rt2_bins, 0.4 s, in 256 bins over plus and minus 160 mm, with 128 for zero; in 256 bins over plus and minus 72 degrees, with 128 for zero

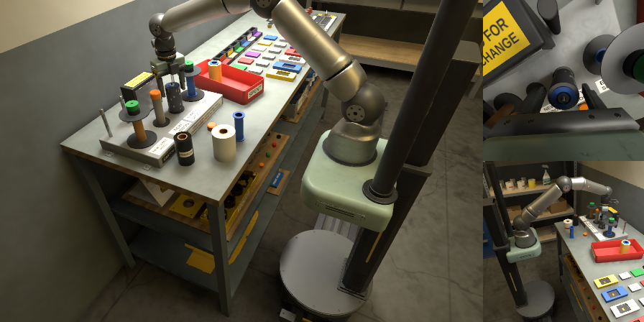R 685 4 990, 0 0 -100, -42 -91 0, 72. Base. Camera 21 812 1546, 32 -67 -67, -91 -42 -1

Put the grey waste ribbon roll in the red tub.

0 128 128 131 128 128 128 142 128 128 128
